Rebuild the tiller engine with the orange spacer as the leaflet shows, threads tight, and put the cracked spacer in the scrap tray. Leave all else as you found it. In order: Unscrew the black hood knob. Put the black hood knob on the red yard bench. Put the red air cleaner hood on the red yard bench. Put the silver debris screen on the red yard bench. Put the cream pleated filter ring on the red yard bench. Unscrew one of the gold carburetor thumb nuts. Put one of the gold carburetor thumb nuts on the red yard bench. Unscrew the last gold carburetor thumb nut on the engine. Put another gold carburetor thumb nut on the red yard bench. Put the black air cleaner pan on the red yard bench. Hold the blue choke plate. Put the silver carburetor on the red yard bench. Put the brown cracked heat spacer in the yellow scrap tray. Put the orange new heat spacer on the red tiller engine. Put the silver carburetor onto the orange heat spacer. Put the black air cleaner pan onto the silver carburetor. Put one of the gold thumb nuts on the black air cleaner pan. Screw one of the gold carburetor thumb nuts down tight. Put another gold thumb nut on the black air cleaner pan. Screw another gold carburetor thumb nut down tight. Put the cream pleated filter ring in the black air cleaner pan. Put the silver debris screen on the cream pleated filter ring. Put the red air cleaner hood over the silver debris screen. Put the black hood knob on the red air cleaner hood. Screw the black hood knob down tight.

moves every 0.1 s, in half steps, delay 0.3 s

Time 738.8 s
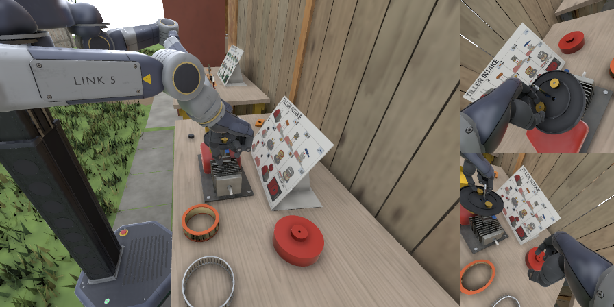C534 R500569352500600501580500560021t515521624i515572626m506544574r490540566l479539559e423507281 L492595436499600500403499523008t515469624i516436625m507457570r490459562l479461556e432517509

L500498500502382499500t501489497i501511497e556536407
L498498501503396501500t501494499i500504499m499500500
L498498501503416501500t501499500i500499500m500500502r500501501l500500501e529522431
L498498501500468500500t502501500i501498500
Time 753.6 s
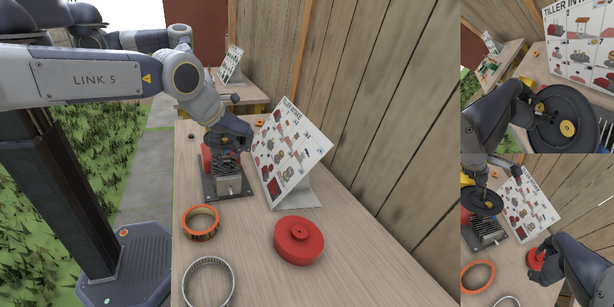C534 R500569352500600501580500560021t515521624i515572626m506544574r490540566l479539559e424507281 L492595436500600500464500407009t514470624i515437625m507455563r489458556l478458551e452519477

L499500503498570501500t500503500i500496500e480470546
L497500502498596501500i500497500
L497498502500612500500i500499500e453466582
L494500502500618500500e442464587
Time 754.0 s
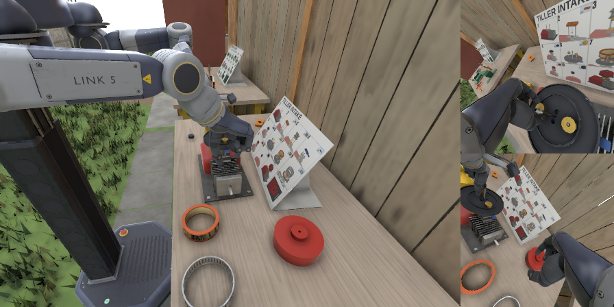C534 R500569352500600501580500560021t515521624i515572626m506544574r490540566l479539559e423507281 L493594436500600501450501413013t514473625i516436625m507455563r489458556l478458551e451517480

L494500502498612501500t500501500m500501504r501502503l501502503
L496498500498598501500t501501500i500499501m500501506r501502506l500501503e449474557
L496500500498586501500i499498501m500500506r500501505l501502506e465464530
L497500499498572501500t501494500i499504500m499500508r500500507l501501507
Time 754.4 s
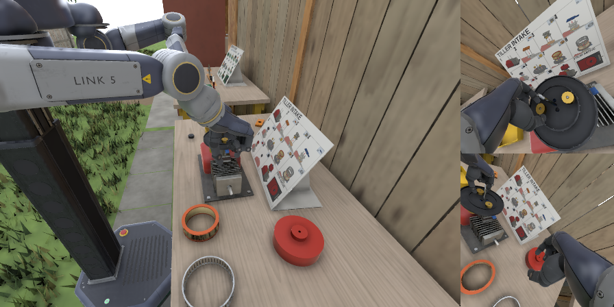C534 R500569352500600501580500560021t515521624i515572626m506544574r490540566l479539559e423507281 L493594436500600501403500475016t514475625i516433625m507455563r489458556l478458551e441509496

L500498500497556499500i500506500
L500498500497544499500t500498500i500502500
L498498501499536498500t500496498i501506498m500499500l500500499
L497498502499512498500t501491497i502511496m500500497r500500497l500500497
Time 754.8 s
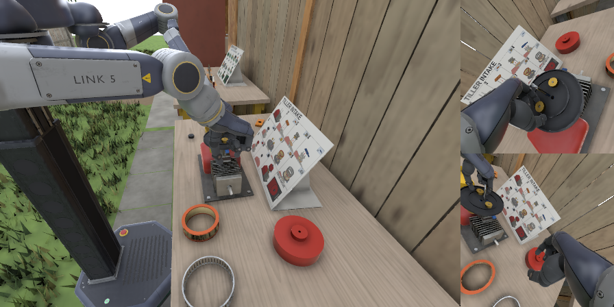C534 R500568352500600501580500560021t515521624i515572626m506544574r490540566l479539559e423507281 L492595436499600501408499540016t515475625i515432626m506456571r490460563l479461557e433502504

L496498500500480500500t501488497i502513496e502504499
L494498499500464500500t501487496i502515495m500500497r500500497l501500497e502520506
L494498499500454500500t501486496i502516495m500500497r500500497e503550515
L497498499500434500500m500500497l501499498
